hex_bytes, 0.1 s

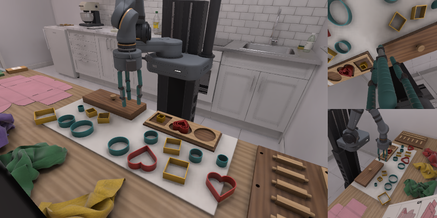R -120 337 640, 1 100 0, -99 1 17, 52. Camera 437, 2 50 86, 100 -4 0

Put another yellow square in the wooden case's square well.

80792B7FF8017FF7D0986
